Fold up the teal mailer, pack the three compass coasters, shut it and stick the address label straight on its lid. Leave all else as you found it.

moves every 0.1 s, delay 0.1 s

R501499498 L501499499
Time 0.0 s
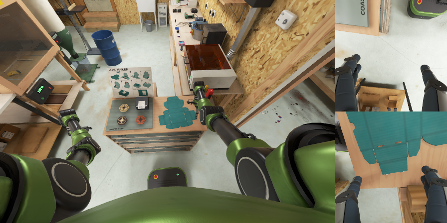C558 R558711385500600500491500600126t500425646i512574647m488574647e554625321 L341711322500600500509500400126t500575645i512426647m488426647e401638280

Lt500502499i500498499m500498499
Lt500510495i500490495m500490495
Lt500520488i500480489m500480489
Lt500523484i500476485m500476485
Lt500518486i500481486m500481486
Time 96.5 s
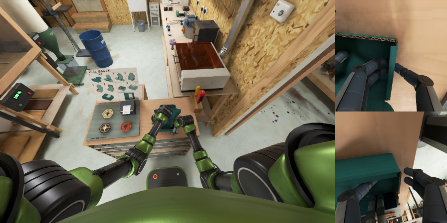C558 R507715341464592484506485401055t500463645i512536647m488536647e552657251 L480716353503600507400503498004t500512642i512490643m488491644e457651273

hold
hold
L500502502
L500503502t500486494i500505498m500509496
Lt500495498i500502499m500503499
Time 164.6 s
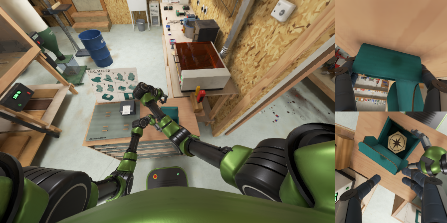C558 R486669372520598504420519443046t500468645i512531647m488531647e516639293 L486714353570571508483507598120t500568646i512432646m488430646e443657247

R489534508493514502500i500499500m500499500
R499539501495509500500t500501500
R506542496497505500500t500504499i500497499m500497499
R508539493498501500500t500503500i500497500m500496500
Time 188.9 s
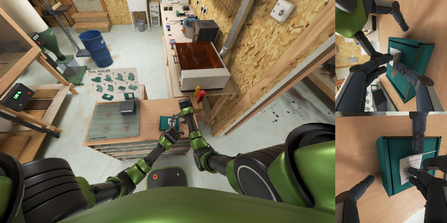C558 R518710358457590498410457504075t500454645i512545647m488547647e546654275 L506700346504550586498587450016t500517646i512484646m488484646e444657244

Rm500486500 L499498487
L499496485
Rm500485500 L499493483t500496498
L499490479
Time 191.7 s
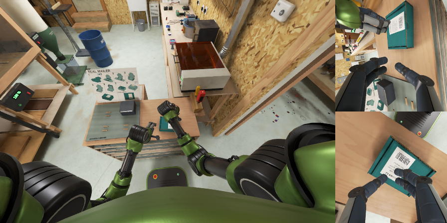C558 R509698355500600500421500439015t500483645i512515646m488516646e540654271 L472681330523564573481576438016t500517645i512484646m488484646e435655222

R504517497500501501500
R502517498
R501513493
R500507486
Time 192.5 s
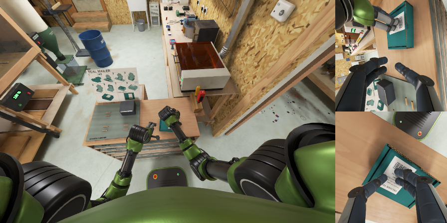C558 R510705350500600501420500440015t500483645i512515646m488516647e542656266 L472681330523564573481576438016t500517645i512484646m488484646e435655222

R495503484
R489503489499500500500
R485503495t500500501
R483503500
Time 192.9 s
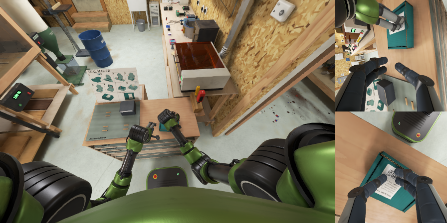C558 R508705345500600501420500440016t500482645i512515646m488516647e543656263 L472681330523564573481576438016t500517645i512484646m488484646e435655222

R487503508
R493503516
R498503522
R500503526
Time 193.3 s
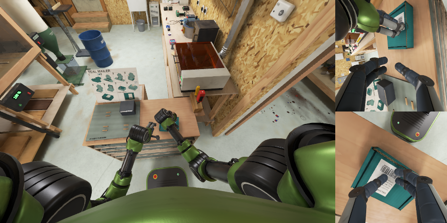C558 R504705347500600501420501440014t500485645i512515646m488516647e541656267 L472681331523564573481577439016t500517645i512484646m488484646e435655223

R502503527
R503503526t500496502
R508503519t500495502
R513503511
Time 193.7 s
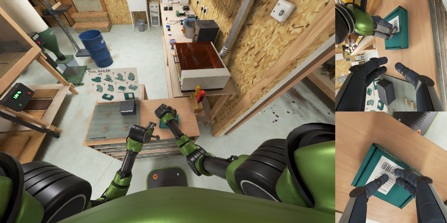C558 R504705355500600500420500440013t500486645i512515646m488517647e538654273 L472681330523564573481577438016t500517645i512484646m488484646e435655223

R517503503t500494502
R519502498t500493502m500498500
R515495495
R511489495t500492502
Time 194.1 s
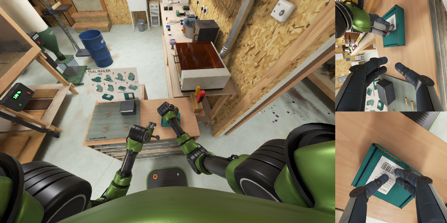C558 R508705358500600501420500440013t500486645i512515646m488516647e539654273 L473681330523564573481576438016t500517645i512484646m488484646e436655222

R506488496m500501500
Rt500501499m500501500
Rt500504499
R500499499
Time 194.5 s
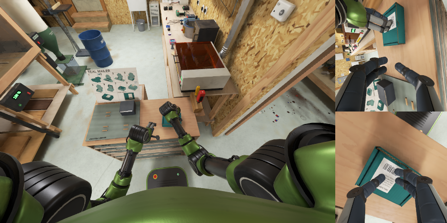C558 R511702356499600500420500440020t500479647i512515646m488516647e540654271 L472681330523564573481576438016t500517645i512484646m488484646e435655222

hold
hold
R507488495502498504500t500492500i500509500m500508500 L494497497t500509500i500491500m500491500
R514476490505496507500t500484500i500517500m500517500 L487494494t500518500i500482500m500483500
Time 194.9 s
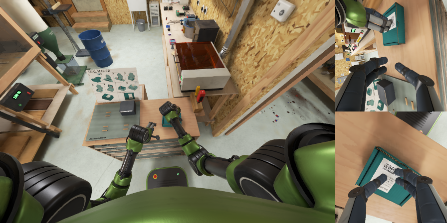C558 R511702356500600500420500440017t500482646i512516647m488516647e540654271 L472681330523564573481576438016t500517645i512484646m488484646e435655222

R522465484508494511500t500477500i500524500m500524500 L482491492t500524500i500476500m500476500
R527463479509493512500t500474500i500527500m500527500 L480490491t500527500i500473500m500473500
R529467477509494511500t500478500i500523500m500522500 L480490491t500521500i500478500m500478500
R531472477508495509500t500486499 L480490491t500513500
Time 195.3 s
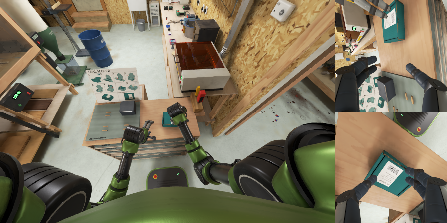C558 R517691352487599508424496435070t500456646i512543647m488543647e546657262 L467678328524564573481577438071t500545646i512457647m488457647e436655219

R534476475509496509500m500507499 L480490492
R536477473509496509500 L481491493
R536478472509497509500 L486494494
R532480474508498507500
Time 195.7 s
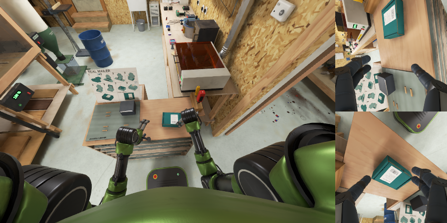C558 R528683344476596517428494430089t500446645i512553647m488553647e553657247 L460675326523564573481576438089t500554646i512448647m488448647e438654215

R522486482506499505500 L498498498
hold
hold
hold
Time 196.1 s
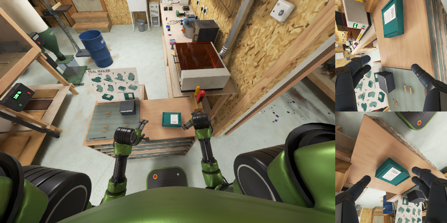C558 R535678339470593523430495429090t500446645i512553647m488553646e555656235 L459675326523564573481577439089t500554646i512447647m488448647e438654215

hold
R500500499
hold
hold
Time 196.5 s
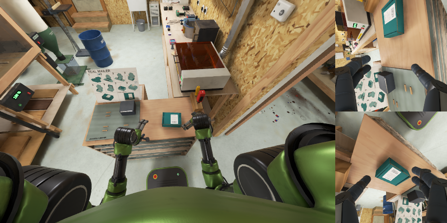C558 R535678339471593522430495429090t500446645i512553647m488553646e555656234 L459675325523564573481576438089t500554646i512447647m488448647e438654215

hold
hold
hold
hold
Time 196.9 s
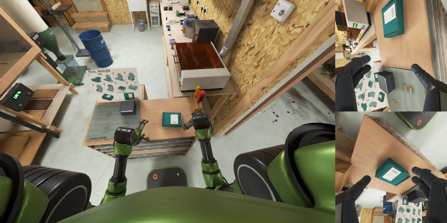C558 R535679339471593522430495429090t500446645i512553647m488553646e555656235 L459675325523564573481576438089t500554646i512447647m488448647e438654215

hold
hold
hold
hold
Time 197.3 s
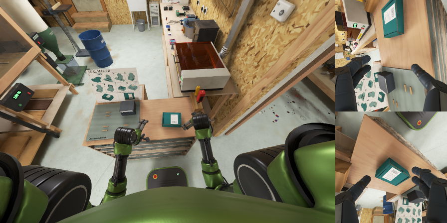C558 R535679339471593522430495429090t500446645i512553647m488553646e555656235 L459675325523564573481576438089t500554646i512447647m488448647e438654215

done
